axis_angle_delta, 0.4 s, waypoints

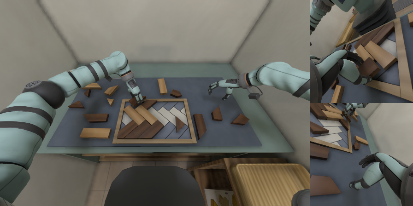R 500 -322 106, 0 0 -100, 64 77 0, 55, tips 13 5 104, 20 73 105, 6 73 106. L 507 102 64, -1 0 -100, 71 70 0, 39, tips 13 -12 104, 20 -64 105, 5 -64 105. Base. Head 0 45. Camera 154 -1 512, 59 0 -81, 0 -100 0

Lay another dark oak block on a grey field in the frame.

right position: -0.1 0.0 0.2; rotation: -0.69 0.43 -0.58 0.4; gripper: 5.6; thumb: 0.0 0.0 0.0; index: 0.0 0.0 0.0; middle: 0.0 0.1 0.0
left position: 0.0 0.0 0.2; rotation: 0.44 -0.40 0.80 0.8; gripper: 2.4; thumb: 0.2 -2.2 -0.5; index: -0.1 1.1 -0.2; middle: -0.1 1.2 -0.3
base: 0.0 0.0 0.0
head: -0.3 -0.7
